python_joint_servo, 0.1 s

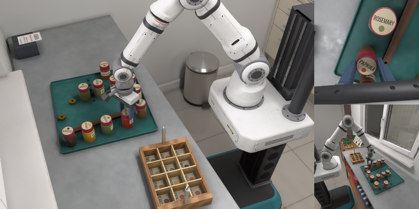R joints 12 33 114 0 32 -42, 530 -100 84, 0 0 -100, 50 -87 0, 44. Torso joints 537. Base. Camera 714 812 1071, -23 -66 -71, -95 32 0
arm.servo_j([0.210, 0.583, 1.997, -0.001, 0.563, -0.727])
arm.gripper.move(0.044)
torso.move(0.537)
base.move(0.000, 0.000, 0.000)

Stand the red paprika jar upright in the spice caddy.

arm.servo_j([0.205, 0.509, 1.992, -0.002, 0.640, -0.722])
arm.gripper.move(0.035)
